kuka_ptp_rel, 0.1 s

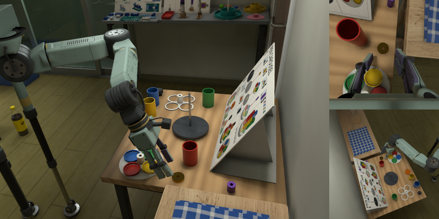R joints -21 92 92 105 113 78 -80, 752 -288 55, 42 -13 -90, -14 -99 8, 57. Torso joints 618. Camera 822 -896 662, -8 83 -56, 100 5 -7

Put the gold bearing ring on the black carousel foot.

PTP_REL {A1 0.23, A2 -0.16, A3 0.13, A4 -1.12, A5 -0.01, A6 -0.43, A7 0.80}
